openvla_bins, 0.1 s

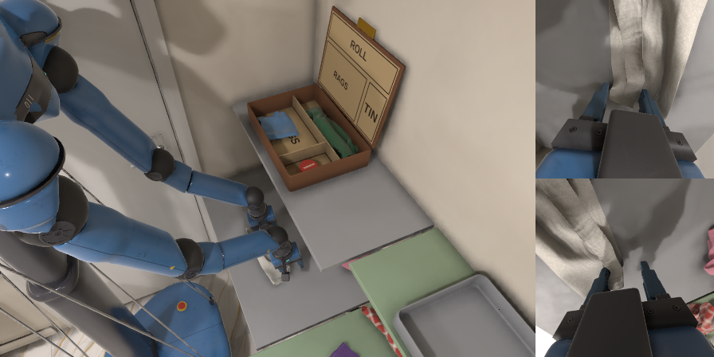R 84 307 1281, 27 57 78, 93 -36 -6, 55. L -2 197 1387, 21 59 78, -95 33 1, 56. Base. Camera 1196, -5 -65 -75

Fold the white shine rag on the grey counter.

128 128 128 128 128 128 150 128 128 128 128 128 128 151 128 128 128
